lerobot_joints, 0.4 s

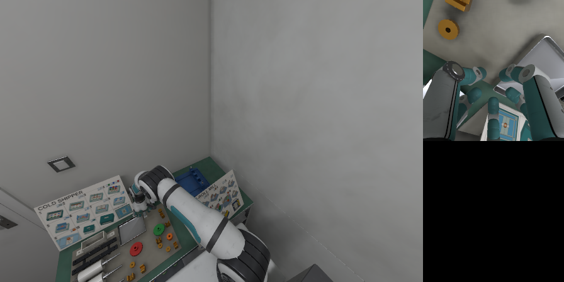R joints -21 73 68 9 35 -61, 669 259 69, 5 12 -99, 27 96 13, 40, tips 0 -30 147, 25 -8 147, 16 22 147, -16 21 147, -26 -8 147. Torso joints 872. Base. Camera 17 141 1033, 67 -44 -60, -55 -83 0
{"j1.pos": -21.0, "j2.pos": 72.8, "j3.pos": 67.6, "j4.pos": 9.2, "j5.pos": 34.7, "j6.pos": -60.6, "grip.pos": 25, "thumb_x.pos": 0.0, "thumb_y.pos": -30.2, "thumb_z.pos": 146.7, "index_x.pos": 25.4, "index_y.pos": -8.0, "index_z.pos": 146.6, "middle_x.pos": 16.0, "middle_y.pos": 21.9, "middle_z.pos": 146.8, "ring_x.pos": -15.7, "ring_y.pos": 21.4, "ring_z.pos": 146.7, "little_x.pos": -25.8, "little_y.pos": -8.3, "little_z.pos": 146.7, "t1.pos": 872.2, "forward.pos": 0.0, "left.pos": 0.0, "turn_left.pos": 0.0}

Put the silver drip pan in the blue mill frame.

{"j1.pos": -21.5, "j2.pos": 71.0, "j3.pos": 72.7, "j4.pos": 12.8, "j5.pos": 29.8, "j6.pos": -69.4, "grip.pos": 23, "thumb_x.pos": 0.0, "thumb_y.pos": -27.2, "thumb_z.pos": 146.7, "index_x.pos": 24.4, "index_y.pos": -8.1, "index_z.pos": 146.6, "middle_x.pos": 15.0, "middle_y.pos": 20.0, "middle_z.pos": 146.5, "ring_x.pos": -14.8, "ring_y.pos": 19.9, "ring_z.pos": 146.4, "little_x.pos": -23.1, "little_y.pos": -7.9, "little_z.pos": 146.3, "t1.pos": 872.2, "forward.pos": 0.0, "left.pos": 0.1, "turn_left.pos": 0.0}
